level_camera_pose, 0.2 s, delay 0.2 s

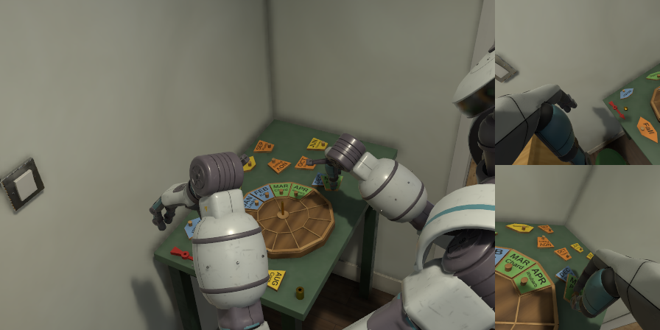R 183 1131 1330, -2 100 7, 8 -7 99, 0, tips 21 43 153, 24 70 155, 9 56 78. L -202 890 905, 0 100 0, 87 0 -50, 119, tips 21 14 152, 30 -130 154, 6 -130 154. Base. Camera 1205, -5 62 79, 100 8 0
R546783582498600507508493599000t500500500i500500500m500500500 L449723476500600500587500450119t500500500i500500500m500500500 B500500500

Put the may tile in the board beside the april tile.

R538783578503600508550491586000t502513497i502485495
